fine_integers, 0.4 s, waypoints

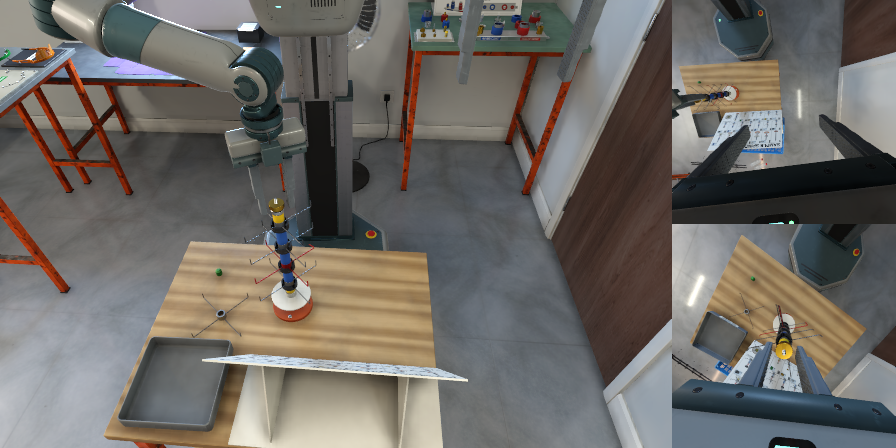R 605 -47 345, 0 0 -100, -35 94 0, 44. L 667 320 633, 0 0 -100, 0 100 0, 128. Base. Camera 1227 86 898, -71 -2 -70, 0 100 -3
60491,-4676,34509,5621,-30893,3,4368,66712,31951,63318,19,-31397,22,12800,0,0,0

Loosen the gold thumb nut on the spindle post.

60408,-4664,34521,5620,-30882,15,32,66696,31972,63321,20,-31407,11,12800,3,3,-1
